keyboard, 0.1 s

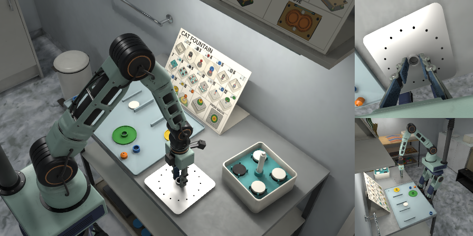R 0 1167 812, 0 100 0, 56 0 -83, 31. Base. Camera 1205, -1 72 69, 100 1 0

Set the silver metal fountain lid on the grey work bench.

> f3 x11
